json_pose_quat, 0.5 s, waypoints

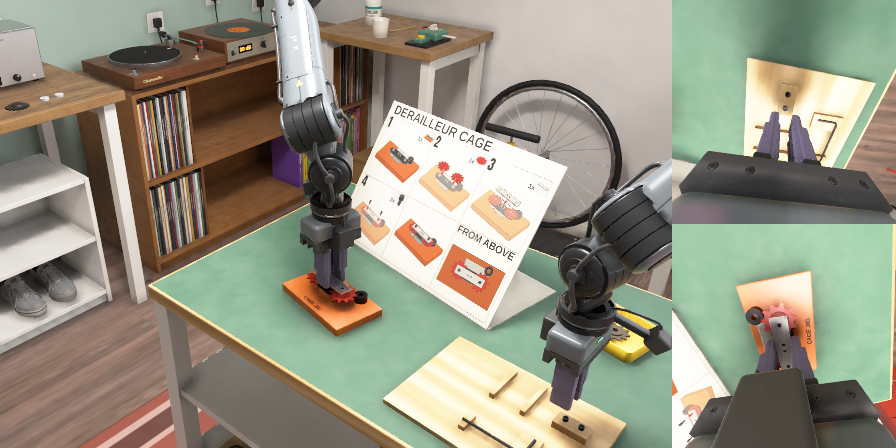R 344 -9 899, 0 0 -100, 100 10 0, 21. L 218 409 906, 0 -1 -100, 96 27 -1, 16. Base. Camera 830 819 1539, -45 -75 -49, -86 51 0
{"right": {"position": [0.344, -0.009, 0.899], "rotation": [0.001, 0.672, 0.741, 0.000], "gripper": 0.021}, "left": {"position": [0.218, 0.409, 0.906], "rotation": [0.000, 0.605, 0.796, -0.003], "gripper": 0.016}, "base": [0.000, 0.000, 0.000]}

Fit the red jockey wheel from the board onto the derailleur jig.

{"right": {"position": [0.344, -0.009, 0.895], "rotation": [0.001, 0.672, 0.740, 0.001], "gripper": 0.000}}
